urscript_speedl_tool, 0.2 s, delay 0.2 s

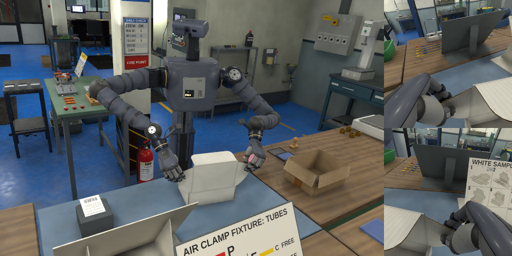R 1 680 1019, 49 87 7, 20 -4 -98, 0, tips 15 39 124, 21 52 125, 4 53 125, -12 51 122, -27 51 109. L 286 681 1115, -43 87 -25, -44 4 90, 0, tips 15 -39 124, 21 -52 125, 4 -53 126, -13 -49 122, -27 -50 110. Base. Camera 851, 3 41 91, 100 -6 0

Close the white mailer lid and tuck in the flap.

speedl(in_tool([-0.001, -0.052, -0.001, -0.38, -0.03, 0.47]), a=5) # right
rq_move(255) # right
set_thumb([0.003, 0.005, -0.003]) # right
set_index([0.000, 0.000, 0.000]) # right
set_middle([0.000, 0.000, 0.000]) # right
set_ring([0.000, 0.000, 0.000]) # right
set_little([0.000, 0.000, 0.000]) # right
speedl(in_tool([0.002, 0.055, -0.003, 0.38, -0.03, -0.48]), a=5) # left
rq_move(255) # left
set_thumb([0.000, 0.000, 0.000]) # left
set_index([0.000, 0.000, 0.000]) # left
set_middle([0.000, 0.000, 0.000]) # left
set_ring([0.002, 0.009, -0.005]) # left
set_little([0.000, 0.000, 0.000]) # left
set_base([0.000, 0.000, 0.00])
